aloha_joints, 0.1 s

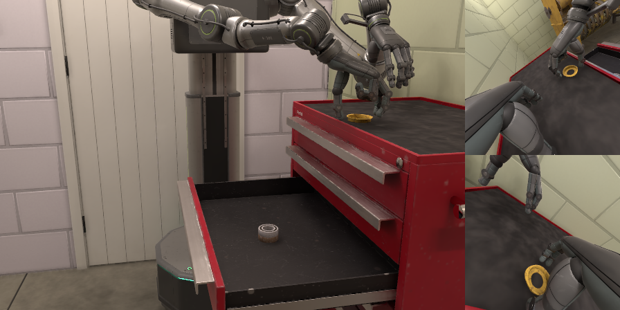R joints 75 -14 24 41 -64 -54, 758 231 318, 3 11 -99, 23 97 11, 78, tips 18 7 148, 28 102 149, 7 103 149, -12 49 74, -26 47 67. L joints 25 42 124 39 -104 28, 595 386 379, 0 0 -100, -100 0 0, 114, tips 18 13 147, 25 -124 148, 5 -124 149, -15 -125 145, -33 -123 122. Torso joints 796. Camera 1734 -317 501, -94 21 -26, 22 98 -1
[0.438, 0.728, 2.158, 0.674, -1.809, 0.492, 1.00, 0.018, 0.013, 0.147, 0.025, -0.124, 0.148, 0.005, -0.124, 0.149, -0.015, -0.125, 0.145, -0.033, -0.123, 0.122, 1.315, -0.238, 0.416, 0.718, -1.112, -0.941, 0.69, 0.018, 0.007, 0.148, 0.028, 0.102, 0.149, 0.007, 0.103, 0.149, -0.012, 0.049, 0.074, -0.026, 0.047, 0.067, 0.796]

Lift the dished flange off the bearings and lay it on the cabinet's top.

[0.439, 0.728, 2.157, 0.674, -1.810, 0.492, 1.00, 0.018, 0.013, 0.147, 0.025, -0.124, 0.148, 0.005, -0.124, 0.149, -0.015, -0.125, 0.145, -0.033, -0.123, 0.122, 1.303, -0.236, 0.441, 0.714, -1.124, -0.935, 0.77, 0.017, -0.002, 0.147, 0.028, 0.104, 0.149, 0.007, 0.105, 0.149, -0.012, 0.049, 0.076, -0.026, 0.047, 0.069, 0.796]
